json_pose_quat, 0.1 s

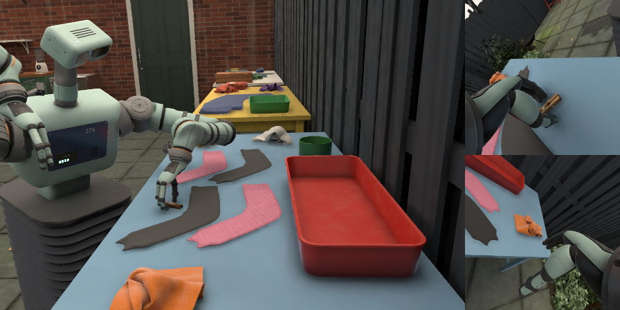R 461 -233 224, 0 0 -100, 100 -3 0, 81, tips 13 -10 103, 18 89 104, 3 90 105. L 453 84 13, 0 0 -100, -27 96 0, 36, tips 12 -14 105, 17 -63 106, 3 -64 105. Base. Camera 1221 -502 425, -64 71 -29, 75 66 -4
{"right": {"position": [0.461, -0.233, 0.224], "rotation": [0.001, 0.718, 0.696, -0.001], "gripper": 0.081, "thumb": [0.013, -0.010, 0.103], "index": [0.018, 0.089, 0.104], "middle": [0.003, 0.090, 0.105]}, "left": {"position": [0.453, 0.084, 0.013], "rotation": [0.001, 0.135, -0.991, 0.002], "gripper": 0.036, "thumb": [0.012, -0.014, 0.105], "index": [0.017, -0.063, 0.106], "middle": [0.003, -0.064, 0.105]}, "base": [0.000, 0.000, 0.000]}

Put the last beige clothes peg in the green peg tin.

{"left": {"position": [0.453, 0.085, 0.013], "gripper": 0.031, "thumb": [0.012, -0.018, 0.105], "index": [0.017, -0.059, 0.106], "middle": [0.004, -0.061, 0.105]}}
